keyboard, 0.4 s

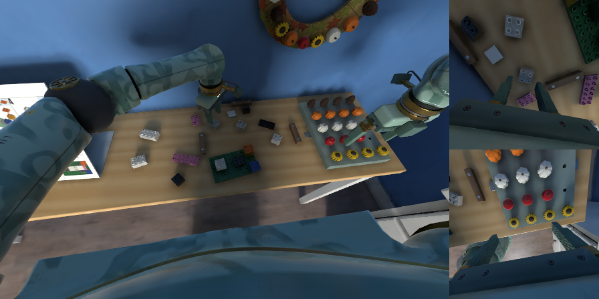R 408 390 245, 0 100 0, 99 0 13, 110. L -39 470 398, 1 100 0, -51 1 -86, 47. Base. Camera 530, 0 88 47, 100 0 0

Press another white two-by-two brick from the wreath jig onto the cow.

L> f9 s2
